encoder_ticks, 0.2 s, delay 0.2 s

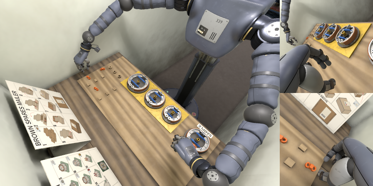R joints 73 56 -102 54 111 -27 -20, 641 -491 92, 0 0 -100, 99 13 0, 12, tips 16 28 124, 15 66 126, 6 44 74, -10 40 66, -21 39 59. L joints 55 33 -41 46 98 -103 -113, 565 272 144, 2 -24 -97, 44 87 -21, 31, tips 15 -24 124, 24 -70 125, 7 -70 126, -10 -40 66, -22 -39 60. Torso joints 787. Base. Camera 806 239 800, -39 -40 -83, -75 66 3
2874,2682,893,2661,3315,1739,1818,12,16,28,124,15,66,126,6,44,74,-10,40,66,-21,39,59,2675,2422,1584,2570,3165,880,765,31,15,-24,124,24,-70,125,7,-70,126,-10,-40,66,-22,-39,60,787,0,0,2048

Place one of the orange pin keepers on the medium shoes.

2829,2647,928,2584,3348,1742,1770,12,16,27,124,15,66,126,6,44,75,-10,40,66,-21,39,59,2675,2423,1584,2571,3165,880,765,31,16,-23,124,24,-69,125,7,-70,126,-10,-40,65,-21,-39,60,787,0,0,2048
